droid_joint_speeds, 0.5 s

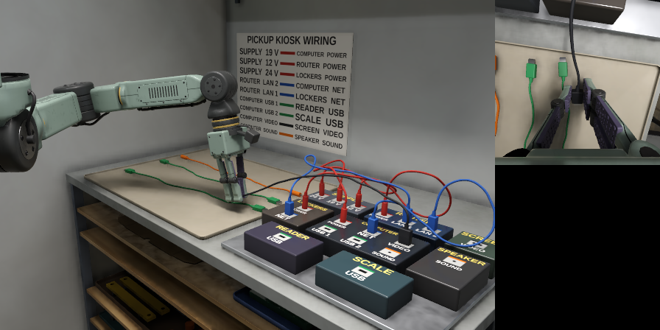R joints -51 90 82 111 82 86 22, 692 -84 848, 3 -21 -98, -99 -14 0, 20. Torso joints 615. Base. Camera 36 -839 1207, 65 71 -28, 74 -67 -1

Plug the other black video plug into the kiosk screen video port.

[-0.04, 0.20, -0.29, 0.06, -0.15, -0.04, -0.71, 0.91, 0.000, 0.000, 0.000, 0.000]
